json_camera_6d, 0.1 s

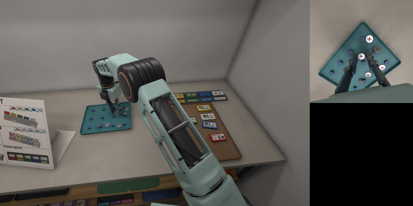R -223 44 824, 0 71 70, 92 28 -28, 32. Base. Camera 638, 0 -71 -70
{"arm": {"position": [-0.223, 0.044, 0.824], "rotation": [0.398, -0.647, 0.651, 0.917, 0.280, -0.282], "gripper": 0.032}, "base": [0.000, 0.000, 0.000]}

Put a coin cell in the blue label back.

{"arm": {"position": [-0.223, 0.045, 0.824], "rotation": [0.398, -0.647, 0.651, 0.917, 0.280, -0.282], "gripper": 0.018}, "base": [0.000, 0.000, 0.000]}
